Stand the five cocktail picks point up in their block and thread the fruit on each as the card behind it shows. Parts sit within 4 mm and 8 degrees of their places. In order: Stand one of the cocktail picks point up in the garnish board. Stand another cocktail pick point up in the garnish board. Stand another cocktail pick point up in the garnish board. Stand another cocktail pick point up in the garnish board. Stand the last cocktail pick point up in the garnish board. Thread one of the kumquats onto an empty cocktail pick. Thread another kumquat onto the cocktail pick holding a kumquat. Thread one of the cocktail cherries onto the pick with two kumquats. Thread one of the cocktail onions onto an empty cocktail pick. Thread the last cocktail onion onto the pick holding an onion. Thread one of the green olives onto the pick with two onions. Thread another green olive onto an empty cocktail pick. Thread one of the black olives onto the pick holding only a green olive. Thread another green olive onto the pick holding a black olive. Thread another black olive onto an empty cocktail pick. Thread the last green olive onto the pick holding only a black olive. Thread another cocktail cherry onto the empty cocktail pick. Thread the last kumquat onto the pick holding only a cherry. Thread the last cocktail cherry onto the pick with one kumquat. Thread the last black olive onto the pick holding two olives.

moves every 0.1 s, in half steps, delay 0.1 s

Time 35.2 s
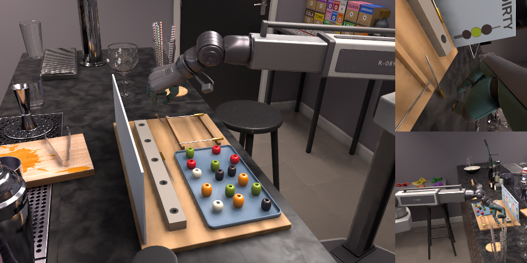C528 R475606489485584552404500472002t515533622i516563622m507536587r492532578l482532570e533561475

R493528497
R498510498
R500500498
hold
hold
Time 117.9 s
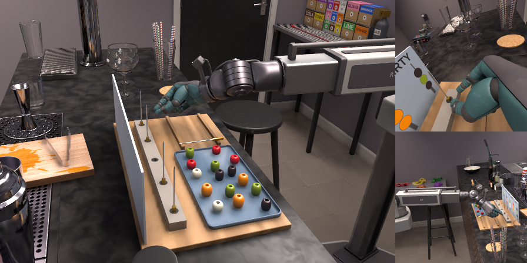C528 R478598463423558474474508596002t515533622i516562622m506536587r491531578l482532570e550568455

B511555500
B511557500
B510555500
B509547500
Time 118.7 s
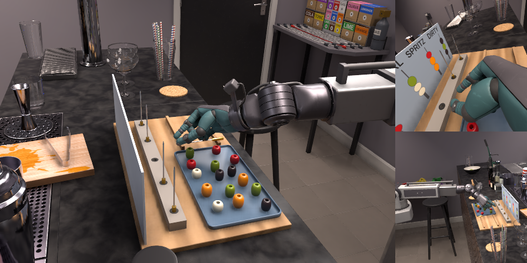C528 R493598426423558475474507596002t515533622i516562622m506536587r491531578l482532570e565568419

hold
hold
hold
hold
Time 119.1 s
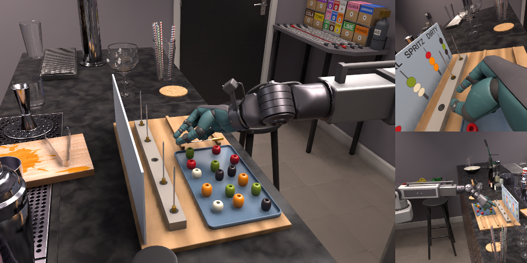C528 R493598427423558474474508596002t515533622i516562622m506536587r491531578l482532570e565568418

hold
R503500506502498489500
R508500511506498478500
R511500516508496470500
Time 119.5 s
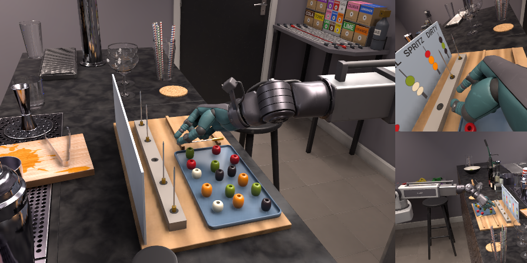C528 R494598428426562474473508596002t515533622i516562622m506536587r491531578l482532570e565567419

R512500518510496466500
R512498518509496464500
R511500516509496464500
R509500517509494464500
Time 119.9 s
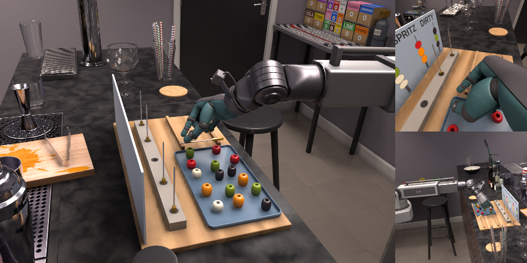C528 R497598432445580477473508596002t515533622i516562622m506536587r491531578l482532570e561559421

R511502516509494464500
R511500516509496464500
R511502516509496464500
R509502517509496464500
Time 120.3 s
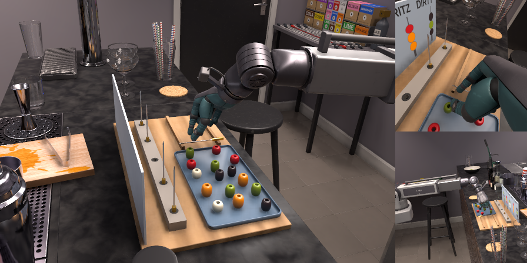C528 R501599436469593482471509595002t515533622i516562622m506536587r491531578l482532570e554553422

R510502519509496464500
R510502519509496464500
R509504517509496464500
R509504515511494463500
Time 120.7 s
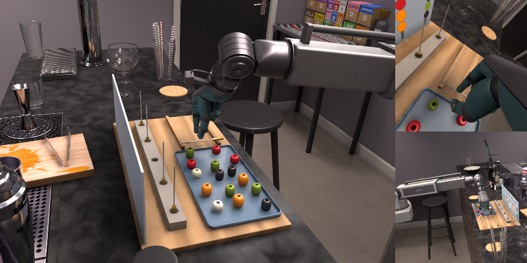C528 R504600440495599487471511595002t515533622i516562622m506536587r491531578l482532570e544549424

R511504516511494463500
R511504516509496464500
R509506517509496464500
R509506517509496464500
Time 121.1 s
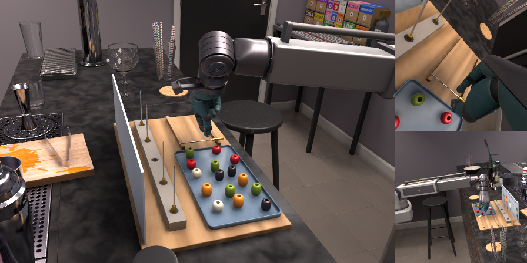C528 R508601444525597496470512595002t515533622i516562622m506536587r491531578l482532570e532549424

R509508515509496464500
R511508516510496466500
R511512516510494466500
R511520514508496468500
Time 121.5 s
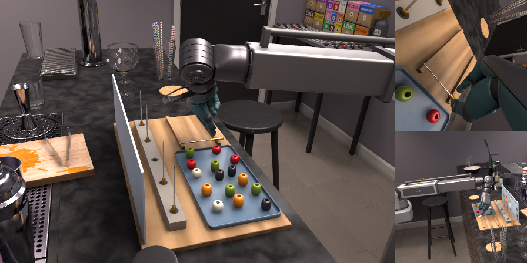C528 R512602448549587503470513595002t515533622i516562622m506536587r491531578l482532570e523553424

R508526511507496472500
R503518507505498483500
hold
hold
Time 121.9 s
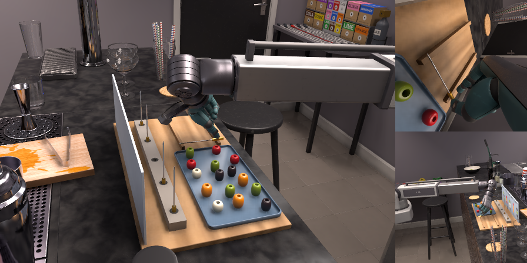C528 R513606450560579507471514595002t515533622i516562622m506536587r491531578l482532570e519559424

hold
R501504496511500504500
R501512494520500508500
R501518494520500506500
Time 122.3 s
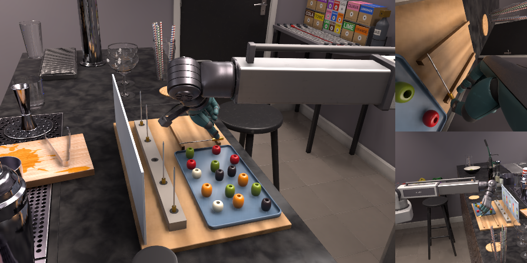C528 R513606450559580511471508595002t515533622i516562622m506536587r491531578l482532570e519560423

R501522496513500504500
R500516498507500503500
hold
hold
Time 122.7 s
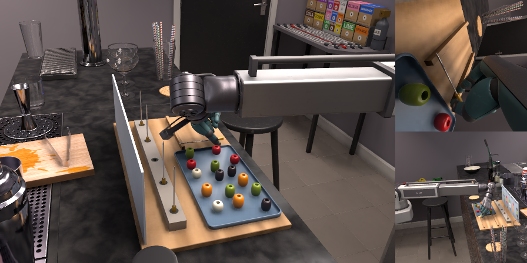C528 R513610449556581518471500596002t515533622i516562622m506536587r491531578l482532570e521565418

hold
Rt500503500i501497499
Rt500505500i501495499
Ri500497499
Rt500504500i499504501
Rt500499500
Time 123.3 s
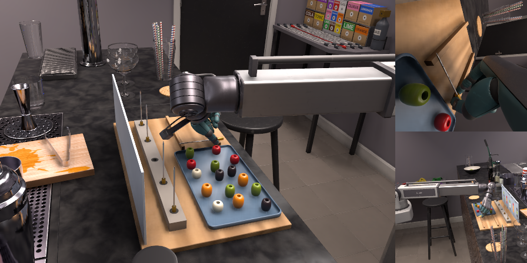C528 R513610449556581517471500596000t515536622i516559622m506536587r491531578l482532570e521565418

hold
Ri500499500
Ri501496499
Ri501495499
hold
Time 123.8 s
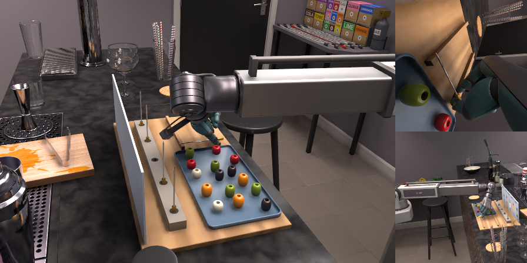C528 R513610449556581517471500596000t515536622i516561622m506536587r491531578l482532570e521565419

Ri499504501
hold
Ri499503501
Ri500498500
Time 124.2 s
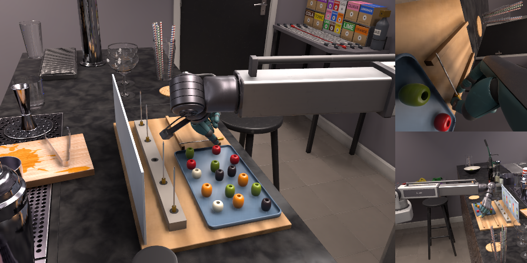C528 R513610449556581517471500596000t515535622i516563622m506536587r491531578l482532570e521565418

Ri501496499
Ri501495499
hold
Ri499504501
hold
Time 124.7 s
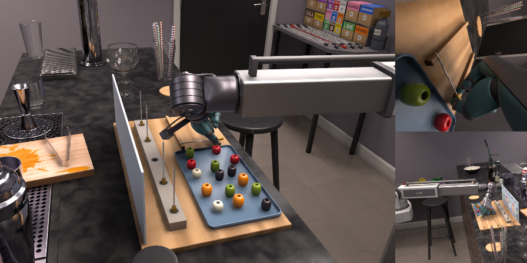C528 R513610449556581517471500596000t515535622i516559622m506536587r491531578l482532570e521565418

Ri500501500
Ri501496499
Ri500497499
Ri499504501
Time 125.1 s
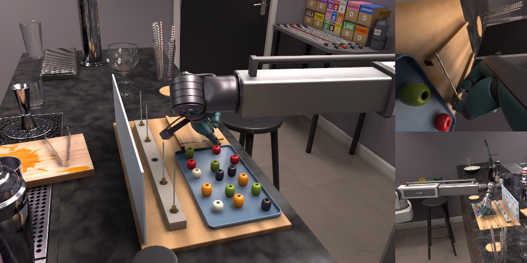C528 R513610449556581517471500596000t515535622i516559621m506536587r491531578l482532570e521565418

hold
hold
Ri500499500
Ri501496499
Ri501495499
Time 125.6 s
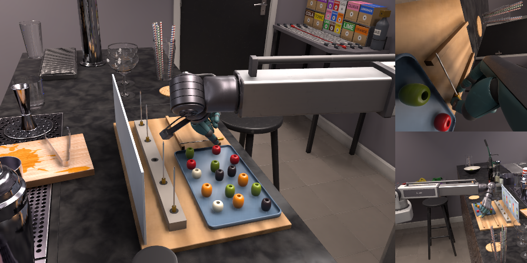C528 R513610449556581517471500596000t515535622i516564622m506536587r491531578l482532570e521565418

hold
Ri499504501
hold
Ri499503501
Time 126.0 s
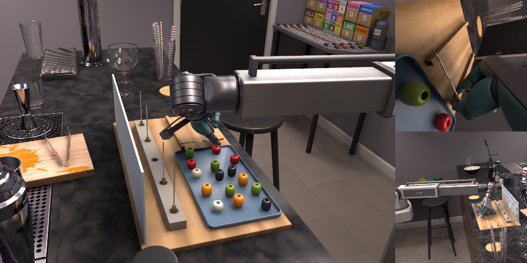C528 R513610449556581517471500596000t515535622i516563622m506536587r491531578l482532570e521565418

Ri500498500
Ri501496499
Ri501495499
hold
Ri499504501
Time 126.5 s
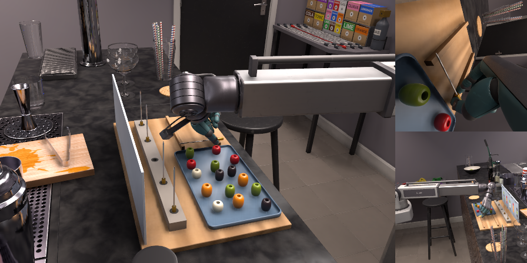C528 R513610449556581517471500596000t515535622i517558621m506536587r491531578l482532570e521565418

hold
Ri499503501
Ri500497499
hold
hold
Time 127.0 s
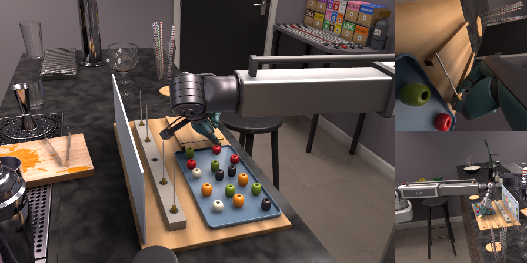C528 R513610449556581517471500596000t515535622i516561622m506536587r491531578l482532570e521565418

Ri499504501
Ri499506501
Ri499504501
Ri500501500
hold
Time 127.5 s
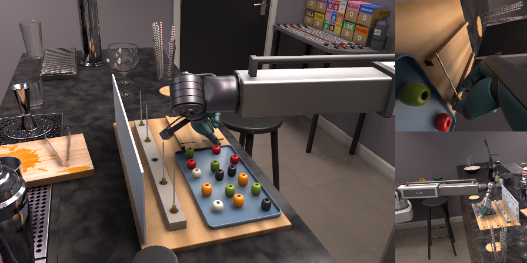C528 R513610449556581517471500596000t515535622i516564622m506536587r491531578l482532570e521565418

Ri500499500
Ri500501500
hold
R500488498497498505500i500498500
R499466494492496512500i501496499
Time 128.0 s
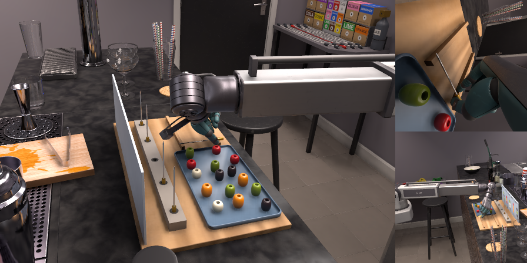C528 R513609449556581517470500596000t515535622i516564623m506536587r491531578l482532570e521565418

R493454487487494519500i501495499
R486462480483494526500
R477474478481494530500i499503501
R473484477479492530500
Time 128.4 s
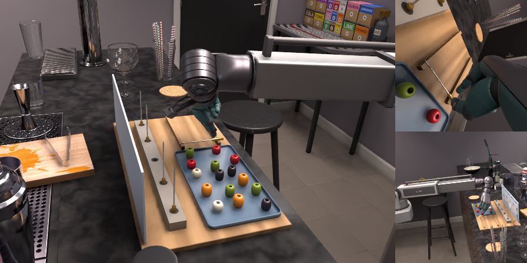C528 R511602446542590510466505594000t515535622i516560622m506536587r491531578l482532570e526555419

R473488477479492530500
R475492476480492532500i500498500
R473492477480492532500i501496499
R473492477480492532500i501495499
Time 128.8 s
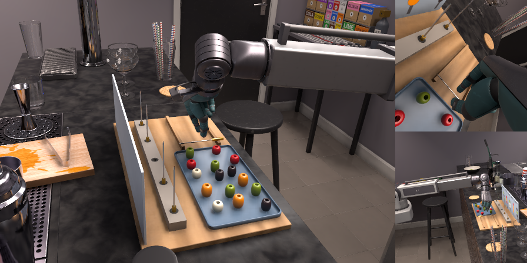C528 R504600441520598498459510591000t515535622i516562622m506536587r491531578l482532570e533549421

R475492476480492532500
R475494476480492532500i499504501
R475496476479492530500
R475496478479492530500i499503501
